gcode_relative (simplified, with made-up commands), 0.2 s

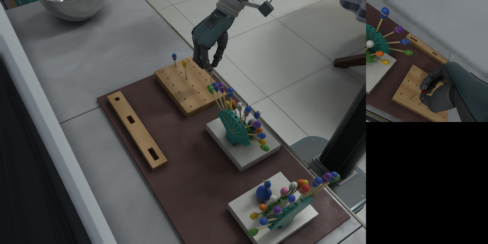R 497 -220 988, -2 8 -100, 100 0 -2, 4, tips 15 37 124, 24 56 125, 6 57 125, -10 40 61, -21 40 55. Base. Camera 905 301 1585, -32 -52 -79, -85 53 0

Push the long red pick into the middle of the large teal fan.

G91 G1 X-0.5 Y11.1 Z24.3 A0.0 B0.0 C0.0 S0.0
M100 (thumb) 0.1 1.5 -0.1
M100 (index) -0.5 -2.0 -0.1
M100 (middle) 0.5 -2.3 0.0
M100 (ring) 0.1 0.0 -2.3
M100 (little) -0.4 -0.2 -1.5
